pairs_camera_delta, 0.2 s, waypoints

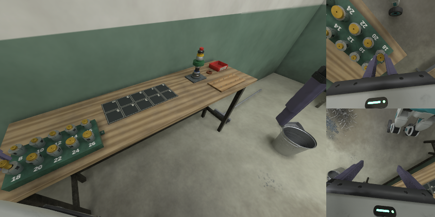R 361 35 285, 0 72 70, -98 -14 15, 128. L -583 197 432, 0 72 69, -5 69 -72, 28. Base. Camera 549, 0 -72 -70

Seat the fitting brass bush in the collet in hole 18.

R: position x=+0 y=+0 z=+0 | L: position x=+0 y=+8 z=+8 rotation rx=+0.1 ry=+0.1 rz=+0.0 grip=-28 | base forward=+0 left=+0 turn_left=+0.0
